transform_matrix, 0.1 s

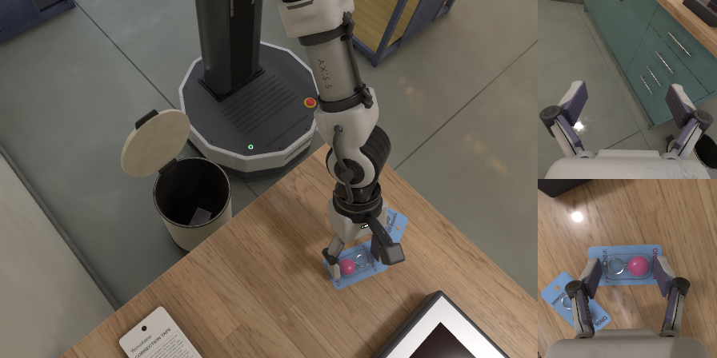R 714 -416 931, 43 -15 -89, -34 -94 0, 67. L 580 316 962, 78 -53 -32, -46 -84 28, 96. Camera 710 -659 1593, -27 32 -91, 67 74 6
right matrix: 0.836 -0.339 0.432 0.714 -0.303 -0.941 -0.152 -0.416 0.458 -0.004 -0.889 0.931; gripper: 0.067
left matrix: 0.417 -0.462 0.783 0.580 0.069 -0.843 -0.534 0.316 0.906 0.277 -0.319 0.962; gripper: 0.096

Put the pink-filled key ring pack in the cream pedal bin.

right matrix: 0.835 -0.340 0.433 0.714 -0.304 -0.941 -0.152 -0.416 0.459 -0.005 -0.889 0.931; gripper: 0.055
left matrix: 0.416 -0.462 0.783 0.580 0.069 -0.843 -0.533 0.316 0.907 0.276 -0.319 0.961
